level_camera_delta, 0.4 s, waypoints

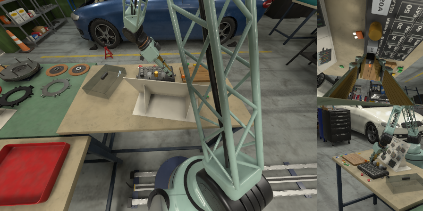R 73 492 661, 62 78 2, -4 1 100, 27. Camera 583, 0 82 58, 100 0 0

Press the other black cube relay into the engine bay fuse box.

R499514500500500501492
